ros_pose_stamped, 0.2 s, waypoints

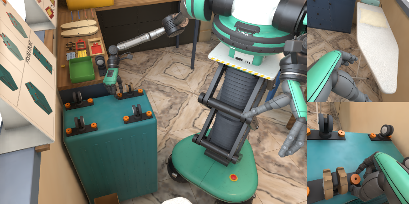R 288 -503 732, -7 24 -97, 97 26 0, 18, tips 15 24 124, 15 70 126, 6 44 74, -10 40 66, -22 39 60. L 483 211 1109, 59 -40 -70, -36 -91 21, 96, tips 15 12 123, 21 -106 124, 4 -106 125, -13 -107 122, -28 -104 102. Base. Camera 944 232 1568, -58 -45 -68, -60 80 -2
right_pose: {position: {x: 0.2884, y: -0.5033, z: 0.7322}, orientation: {x: -0.604, y: -0.787, z: -0.077, w: 0.102}}
right_gripper: {position: 0.0177}
right_thumb: {thumb_x: 0.0146, thumb_y: 0.0240, thumb_z: 0.1241}
right_index: {index_x: 0.0151, index_y: 0.0698, index_z: 0.1256}
right_middle: {middle_x: 0.0063, middle_y: 0.0436, middle_z: 0.0740}
right_ring: {ring_x: -0.0098, ring_y: 0.0400, ring_z: 0.0658}
right_little: {little_x: -0.0217, little_y: 0.0394, little_z: 0.0595}
left_pose: {position: {x: 0.4833, y: 0.2109, z: 1.1093}, orientation: {x: 0.913, y: -0.137, z: 0.348, w: 0.166}}
left_gripper: {position: 0.0960}
left_thumb: {thumb_x: 0.0151, thumb_y: 0.0120, thumb_z: 0.1231}
left_index: {index_x: 0.0211, index_y: -0.1056, index_z: 0.1242}
left_middle: {middle_x: 0.0040, middle_y: -0.1062, middle_z: 0.1253}
left_ring: {ring_x: -0.0126, ring_y: -0.1069, ring_z: 0.1215}
left_little: {little_x: -0.0281, little_y: -0.1044, little_z: 0.1022}
base: {forward: 0.0000, left: 0.0000, turn_left: 0.000}

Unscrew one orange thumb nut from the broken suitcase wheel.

right_pose: {position: {x: 0.2895, y: -0.5030, z: 0.7317}, orientation: {x: -0.602, y: -0.788, z: -0.076, w: 0.102}}
right_gripper: {position: 0.0137}
right_thumb: {thumb_x: 0.0146, thumb_y: 0.0270, thumb_z: 0.1246}
right_index: {index_x: 0.0151, index_y: 0.0648, index_z: 0.1257}
right_middle: {middle_x: 0.0061, middle_y: 0.0432, middle_z: 0.0732}
right_ring: {ring_x: -0.0099, ring_y: 0.0404, ring_z: 0.0660}
right_little: {little_x: -0.0216, little_y: 0.0394, little_z: 0.0596}
left_pose: {position: {x: 0.4834, y: 0.2107, z: 1.1096}, orientation: {x: 0.913, y: -0.137, z: 0.347, w: 0.166}}
base: {forward: 0.0002, left: 0.0000, turn_left: 0.001}
